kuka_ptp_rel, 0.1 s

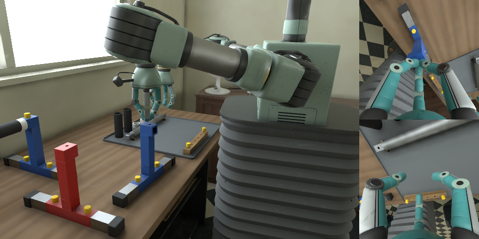R joints 100 49 -101 98 -111 97 -18, 515 -267 957, 1 9 -100, -81 -59 -6, 62, tips 0 -39 146, 33 20 146, -34 20 146. L joints 109 35 -97 115 -108 106 37, 429 138 1029, 0 0 -100, 99 -14 0, 0, tips 0 7 146, 7 -4 147, -6 -4 147. Torso joints 352. Base. Camera 132 866 1280, 24 -92 -32, -96 -26 2

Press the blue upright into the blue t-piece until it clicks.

R: PTP_REL {A1 -1.06, A2 0.67, A3 -0.05, A4 -1.59, A5 -1.08, A6 0.07, A7 5.41}
R: GRIP(61.8)
L: PTP_REL {A1 -0.46, A2 0.01, A3 -0.14, A4 0.25, A5 -0.36, A6 -0.36, A7 0.40}
